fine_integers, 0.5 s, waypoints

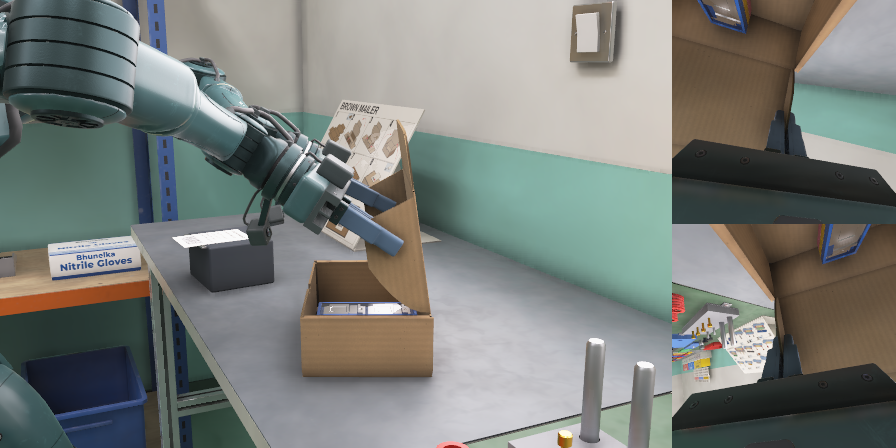R 591 -34 158, 84 -7 -55, 9 100 1, 2. L 593 175 160, 88 4 -47, -5 100 -1, 2. Base. Camera 555 -816 358, -3 97 -22, 100 3 -1
59082,-3351,15772,1017,21458,-418,227,59319,17506,15950,-547,20589,243,221,0,0,0

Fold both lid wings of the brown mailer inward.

56819,-2805,14114,745,18701,-269,2,56620,16923,13613,-317,17639,-46,0,-1,-2,0
